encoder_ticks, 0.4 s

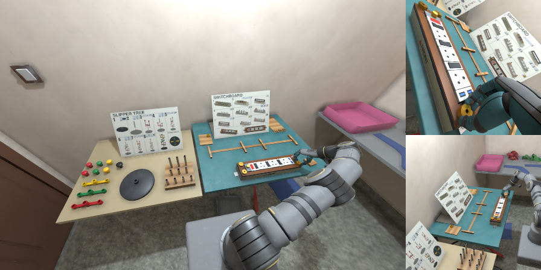R joints 76 66 20 42 19 76 -100, 359 -456 71, 1 0 -100, 89 46 1, 19, tips 13 21 105, 21 53 106, 5 52 106. Torso joints 519. Base. Head -10 44. Camera 21 143 695, 71 -12 -69, -17 -98 0
2908,2803,2279,2529,2266,2917,915,19,13,21,105,21,53,106,5,52,106,519,0,0,2048,1935,2548

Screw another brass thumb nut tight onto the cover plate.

2945,2622,2257,2860,2355,2590,1095,1,15,41,99,18,44,103,5,46,103,518,0,0,2048,1935,2548
